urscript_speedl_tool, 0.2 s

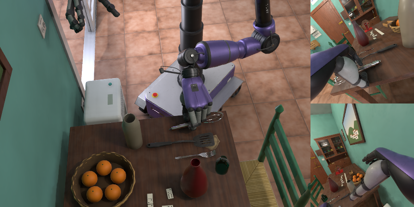R -326 981 1266, 49 50 -71, -68 -28 -67, 168, tips 26 -18 216, 37 182 218, 7 183 219, -22 184 213, -49 181 180. L 74 1449 979, -7 95 -29, -27 26 93, 20, tips 29 -49 196, 29 -115 198, 11 -76 130, -17 -71 116, -37 -68 104. Camera 1460, -5 79 61, 100 7 0

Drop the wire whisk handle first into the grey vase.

speedl(in_tool([0.000, 0.000, 0.000, 0.00, 0.00, 0.00]), a=5) # right
rq_move(0) # right
set_thumb([0.000, 0.000, 0.000]) # right
set_index([0.000, 0.000, 0.000]) # right
set_middle([0.000, 0.000, 0.000]) # right
set_ring([0.000, 0.000, 0.000]) # right
set_little([0.000, 0.000, 0.000]) # right
speedl(in_tool([0.000, 0.000, 0.000, 0.00, 0.00, 0.00]), a=5) # left
rq_move(236) # left
set_thumb([0.000, -0.030, -0.001]) # left
set_index([0.000, 0.022, 0.001]) # left
set_middle([0.000, 0.000, 0.000]) # left
set_ring([0.000, 0.000, 0.000]) # left
set_little([0.000, 0.000, 0.000]) # left
